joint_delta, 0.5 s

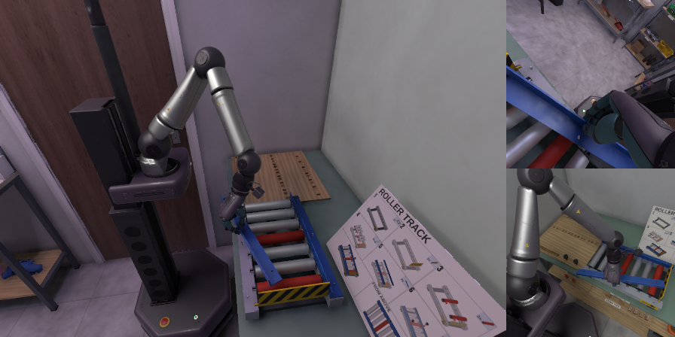R joints -4 42 -45 114 10 46 120, 335 -256 130, 25 -1 -97, -92 -31 -23, 0, tips 15 40 124, 23 54 125, 7 53 125, -10 40 60, -21 39 54. Torso joints 735. Base. Camera 325 -833 745, 9 83 -55, 99 -13 -3

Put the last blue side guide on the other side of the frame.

R490483487499490517501501t502521491i498491496m499490495r500501497l500500498 B500500500
